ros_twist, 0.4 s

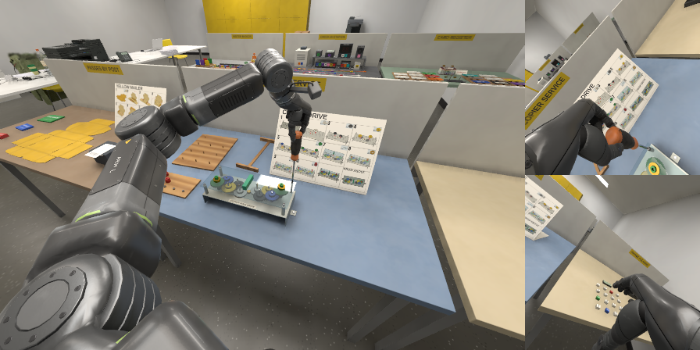R 405 -411 223, 42 2 -91, 91 5 42, 96, tips 15 -12 123, 21 106 124, 4 106 125, -13 107 122, -28 104 102. L 577 298 292, -1 1 -100, -99 13 1, 12, tips 15 -26 124, 16 -61 126, 7 -45 62, -11 -43 56, -22 -42 51. Base. Head 37 38. Camera 80 52 588, 60 47 -64, 60 -80 -3

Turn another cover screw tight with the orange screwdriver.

right_twist: {linear: {x: 0.002, y: -0.001, z: -0.001}, angular: {x: 0.00, y: 0.00, z: 0.00}}
right_gripper: {position: 0.096}
right_thumb: {thumb_x: 0.000, thumb_y: 0.000, thumb_z: 0.000}
right_index: {index_x: 0.000, index_y: 0.000, index_z: 0.000}
right_middle: {middle_x: 0.000, middle_y: 0.000, middle_z: 0.000}
right_ring: {ring_x: 0.000, ring_y: 0.000, ring_z: 0.000}
right_little: {little_x: 0.000, little_y: 0.000, little_z: 0.000}
left_twist: {linear: {x: -0.002, y: -0.016, z: 0.002}, angular: {x: 0.00, y: -0.01, z: -1.70}}
left_gripper: {position: 0.000}
left_thumb: {thumb_x: 0.000, thumb_y: 0.000, thumb_z: 0.000}
left_index: {index_x: 0.000, index_y: 0.000, index_z: 0.000}
left_middle: {middle_x: 0.000, middle_y: 0.000, middle_z: 0.000}
left_ring: {ring_x: 0.000, ring_y: 0.000, ring_z: 0.000}
left_little: {little_x: 0.000, little_y: 0.000, little_z: 0.000}
cmd_vel: {linear: {x: 0.000, y: 0.000}, angular: {z: 0.000}}
head: {pan: 0.00, tilt: 0.00}
